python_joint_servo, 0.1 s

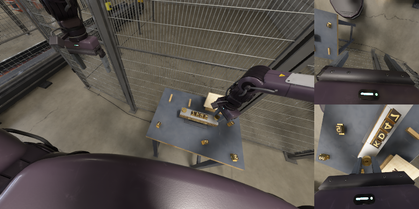R joints 114 49 -130 107 -66 9 -154, 460 -265 98, -1 -1 -100, 89 46 -1, 27. L joints -21 137 27 99 -80 42 123, 462 355 337, 0 0 -100, 0 100 0, 110. Torso joints 772. Base. Camera 127 14 622, 56 11 -82, 19 -98 0
right.servo_j([1.994, 0.860, -2.269, 1.862, -1.152, 0.155, -2.680])
right.gripper.move(0.027)
left.servo_j([-0.363, 2.389, 0.472, 1.725, -1.391, 0.734, 2.143])
left.gripper.move(0.110)
torso.move(0.772)
base.move(0.000, 0.000, 0.000)

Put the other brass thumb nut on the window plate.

right.servo_j([1.986, 0.861, -2.272, 1.862, -1.145, 0.148, -2.680])
right.gripper.move(0.000)
